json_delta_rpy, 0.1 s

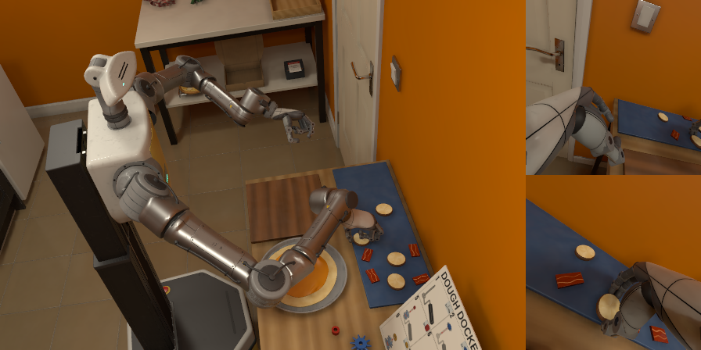R 680 -253 27, 1 0 -100, 98 -22 1, 48, tips 13 17 134, 26 82 135, 7 82 135, -11 43 68. L 612 147 134, 16 -75 -64, -98 -21 0, 17, tips 16 -27 123, 18 -74 124, 7 -47 80, -11 -43 71. Base. Camera 295 -1196 1330, 8 71 -70, 97 -22 -12

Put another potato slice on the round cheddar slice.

{"right": {"position": {"x": -0.2, "y": -0.4, "z": -0.2}, "grip": 0.57, "thumb": {"thumb_x": -1.0, "thumb_y": -3.1, "thumb_z": 0.0}, "index": {"index_x": -0.2, "index_y": 3.3, "index_z": 0.0}, "middle": {"middle_x": 0.0, "middle_y": 3.4, "middle_z": -0.1}, "ring": {"ring_x": 0.0, "ring_y": 0.0, "ring_z": 1.0}}, "left": {"grip": 0.16}}
